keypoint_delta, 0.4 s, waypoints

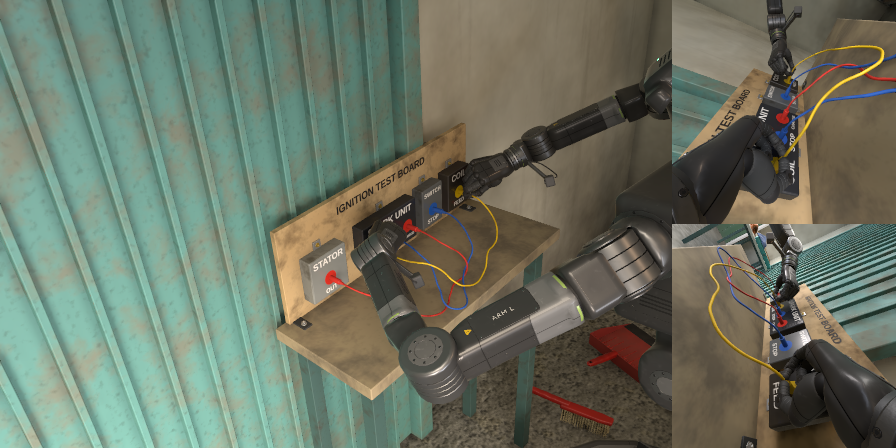R 258 847 1480, -59 78 22, -72 -37 -59, 0, tips 17 38 106, 19 53 109, 6 45 62, -10 43 56, -22 42 51. L 29 847 1251, -23 78 58, -58 37 -73, 0, tips 17 -38 106, 19 -53 108, 7 -45 62, -10 -43 55, -22 -42 51. Base. Camera 925, -5 52 86, 99 10 0

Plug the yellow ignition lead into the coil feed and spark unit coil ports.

R502499499503503503496499497t502509495i502490493m500499501r500499500l500500500 L502500498497501497502498503t501494497i502507496m500500501r500500500l500500500
